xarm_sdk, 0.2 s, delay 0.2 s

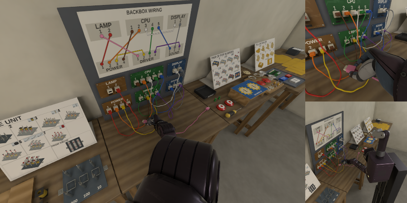R 310 -484 975, 71 6 -70, 10 -100 1, 7, tips 14 25 104, 13 52 105, 6 38 53, -9 36 47, -18 35 42. Base. Head -65 43. Camera 84 -78 1578, 31 -66 -68, -90 -43 0
arm.set_servo_cartesian([310.2, -483.7, 974.5, 179.0, -45.8, 6.3])
arm.set_gripper_position(76)
arm.move_thumb(14.1, 24.8, 104.2)
arm.move_index(12.8, 51.6, 105.1)
arm.move_middle(5.7, 37.5, 52.9)
arm.move_ring(-8.9, 35.9, 46.7)
arm.move_little(-18.5, 35.2, 42.4)
base.move(0.0, 0.0, 0.0)
head.move(-64.8, 43.1)

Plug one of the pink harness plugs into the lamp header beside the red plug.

arm.set_servo_cartesian([340.3, -538.0, 975.6, 178.9, -44.5, -11.1])
arm.set_gripper_position(0)
arm.move_thumb(16.1, 48.7, 94.1)
arm.move_index(17.8, 27.7, 94.1)
arm.move_ring(-9.1, 36.1, 46.5)
arm.move_little(-17.9, 34.4, 43.0)
base.move(-0.1, -0.1, 0.0)
